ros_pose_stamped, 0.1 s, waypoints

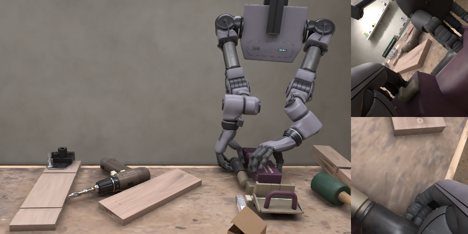R 579 -103 29, -5 60 -80, 19 -78 -60, 32, tips 15 24 124, 23 71 125, 5 72 125, -13 73 122, -32 68 109. L 673 -13 56, 39 -14 -91, -30 91 -27, 72, tips 5 -5 123, 24 -90 125, 5 -92 125, -15 -97 122, -37 -91 108. Base. Camera 1658 -129 511, -94 -19 -28, -21 98 6
right_pose: {position: {x: 0.5792, y: -0.1034, z: 0.0294}, orientation: {x: -0.943, y: -0.096, z: -0.007, w: 0.318}}
right_gripper: {position: 0.0322}
right_thumb: {thumb_x: 0.0146, thumb_y: 0.0242, thumb_z: 0.1239}
right_index: {index_x: 0.0226, index_y: 0.0709, index_z: 0.1251}
right_middle: {middle_x: 0.0050, middle_y: 0.0719, middle_z: 0.1251}
right_ring: {ring_x: -0.0131, ring_y: 0.0731, ring_z: 0.1218}
right_little: {little_x: -0.0324, little_y: 0.0677, little_z: 0.1094}
left_pose: {position: {x: 0.6729, y: -0.0129, z: 0.0560}, orientation: {x: -0.176, y: 0.961, z: -0.108, w: 0.184}}
left_gripper: {position: 0.0716}
left_thumb: {thumb_x: 0.0048, thumb_y: -0.0046, thumb_z: 0.1230}
left_index: {index_x: 0.0245, index_y: -0.0903, index_z: 0.1255}
left_middle: {middle_x: 0.0050, middle_y: -0.0922, middle_z: 0.1255}
left_ring: {ring_x: -0.0152, ring_y: -0.0967, ring_z: 0.1218}
left_little: {little_x: -0.0374, little_y: -0.0915, little_z: 0.1081}
base: {forward: 0.0000, left: 0.0000, turn_left: 0.000}

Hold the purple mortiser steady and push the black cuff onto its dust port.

right_pose: {position: {x: 0.5885, y: -0.1001, z: 0.0308}, orientation: {x: -0.943, y: -0.095, z: -0.006, w: 0.318}}
right_gripper: {position: 0.0175}
right_thumb: {thumb_x: 0.0229, thumb_y: 0.0799, thumb_z: 0.0903}
right_index: {index_x: 0.0197, index_y: 0.0377, index_z: 0.1116}
right_middle: {middle_x: 0.0050, middle_y: 0.0509, middle_z: 0.1179}
right_ring: {ring_x: -0.0121, ring_y: 0.0649, ring_z: 0.1198}
right_little: {little_x: -0.0315, little_y: 0.0638, little_z: 0.1092}
left_pose: {position: {x: 0.6675, y: -0.0148, z: 0.0514}, orientation: {x: -0.176, y: 0.960, z: -0.114, w: 0.183}}
left_gripper: {position: 0.0563}
left_thumb: {thumb_x: 0.0228, thumb_y: -0.0704, thumb_z: 0.0981}
left_index: {index_x: 0.0221, index_y: -0.0615, index_z: 0.1248}
left_middle: {middle_x: 0.0040, middle_y: -0.0756, middle_z: 0.1236}
left_ring: {ring_x: -0.0153, ring_y: -0.0870, ring_z: 0.1229}
left_little: {little_x: -0.0377, little_y: -0.0917, little_z: 0.1087}
base: {forward: -0.0001, left: 0.0000, turn_left: 0.000}
